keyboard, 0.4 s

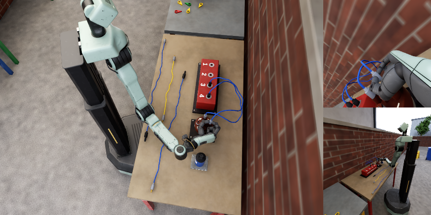R 217 1333 627, 31 5 95, 95 -6 -30, 3, tips 27 40 129, 24 70 131, 8 55 73, -13 53 65. Base. Camera 2345, -5 88 48, 100 6 0

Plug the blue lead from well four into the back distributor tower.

> f1 x3 thumb 1 6 -2 index 1 -5 -4 ring 0 -2 2
